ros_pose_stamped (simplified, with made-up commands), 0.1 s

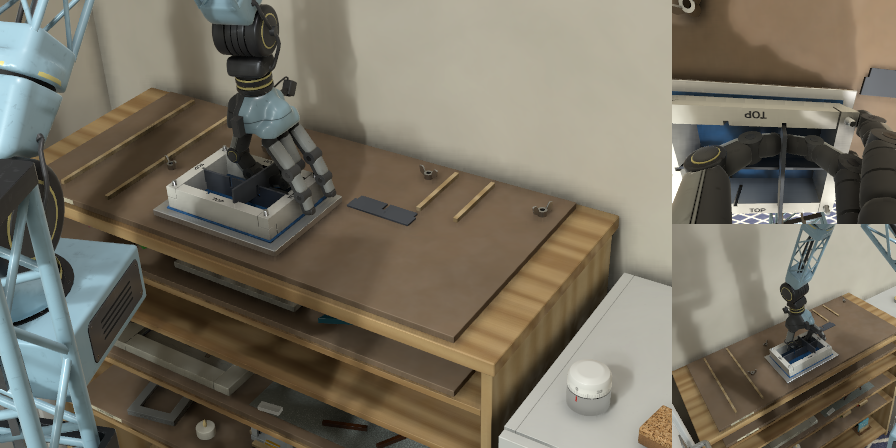R 672 -114 55, 0 -5 -100, -32 -94 5, 0, tips 0 -13 157, 30 95 177, 0 8 159, -30 95 177. Camera -851 -687 1010, 80 25 -54, 25 -97 -6
pose: {position: {x: 0.6718, y: -0.1142, z: 0.0545}, orientation: {x: 0.986, y: -0.164, z: 0.003, w: 0.027}}
gripper: {position: 0.0000}
thumb: {thumb_x: 0.0000, thumb_y: -0.0132, thumb_z: 0.1571}
index: {index_x: 0.0303, index_y: 0.0946, index_z: 0.1766}
middle: {middle_x: 0.0000, middle_y: 0.0076, middle_z: 0.1593}
ring: {ring_x: -0.0303, ring_y: 0.0946, ring_z: 0.1766}

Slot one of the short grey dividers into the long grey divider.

pose: {position: {x: 0.6735, y: -0.1148, z: 0.0529}, orientation: {x: 0.986, y: -0.164, z: 0.006, w: 0.028}}
gripper: {position: 0.0002}
thumb: {thumb_x: 0.0000, thumb_y: 0.0005, thumb_z: 0.1490}
index: {index_x: 0.0303, index_y: 0.0945, index_z: 0.1767}
middle: {middle_x: 0.0000, middle_y: -0.0164, middle_z: 0.1423}
ring: {ring_x: -0.0303, ring_y: 0.0945, ring_z: 0.1767}
